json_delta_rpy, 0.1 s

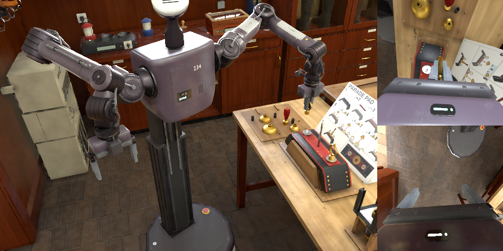R 284 -393 408, 0 0 -100, 0 100 0, 110. L 263 575 205, 0 0 -100, 24 97 0, 9. Base. Camera 1049 -622 1061, -69 45 -57, 59 81 -7

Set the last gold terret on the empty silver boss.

{"left": {"position": {"x": 12.7, "y": -13.4, "z": 4.2}, "rotation": {"roll": 0.1, "pitch": 0.0, "yaw": 0.9}, "grip": 0.00}}
